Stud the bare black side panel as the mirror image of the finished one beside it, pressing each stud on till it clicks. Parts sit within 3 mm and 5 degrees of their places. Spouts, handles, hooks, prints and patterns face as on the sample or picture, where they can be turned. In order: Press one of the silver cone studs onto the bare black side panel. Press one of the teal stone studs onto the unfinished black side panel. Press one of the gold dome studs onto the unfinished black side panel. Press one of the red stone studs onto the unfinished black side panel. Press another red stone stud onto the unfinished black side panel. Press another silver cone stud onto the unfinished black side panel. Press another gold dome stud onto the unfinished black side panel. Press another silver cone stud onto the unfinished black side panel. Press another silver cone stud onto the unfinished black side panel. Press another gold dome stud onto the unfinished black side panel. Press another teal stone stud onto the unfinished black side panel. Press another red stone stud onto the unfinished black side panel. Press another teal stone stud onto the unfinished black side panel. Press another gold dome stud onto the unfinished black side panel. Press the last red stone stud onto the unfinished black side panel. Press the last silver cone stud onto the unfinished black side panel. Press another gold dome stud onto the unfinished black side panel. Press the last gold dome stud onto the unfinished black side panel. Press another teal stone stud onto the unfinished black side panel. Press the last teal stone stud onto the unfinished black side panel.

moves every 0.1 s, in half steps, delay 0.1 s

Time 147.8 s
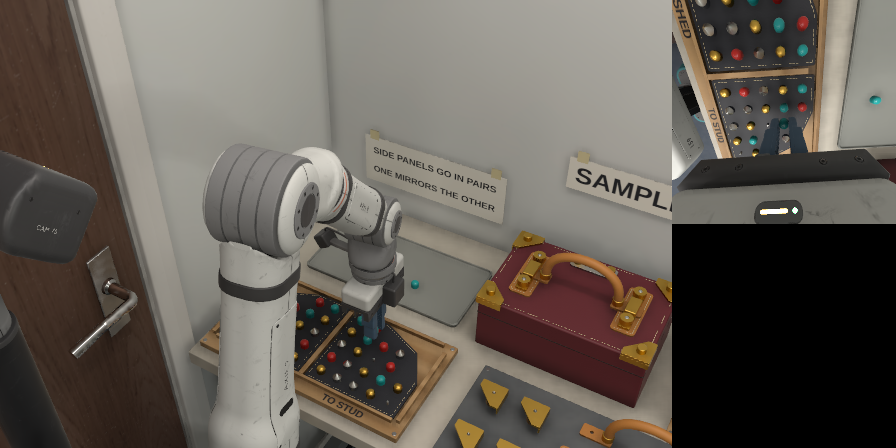C540 R502748473500600501553499585013e475627411

R498506467
R499504487500502500500
hold
hold
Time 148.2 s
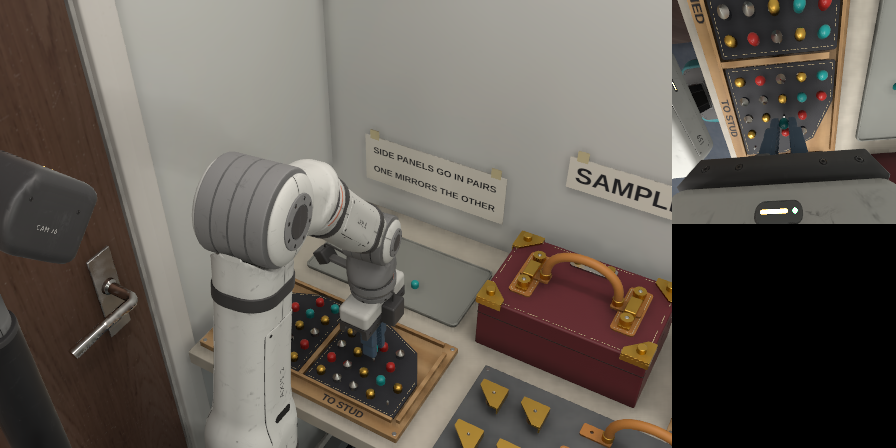C540 R502749467500600500555500584013e473626406

hold
R500512500
R500526500
R501530502
R500528500
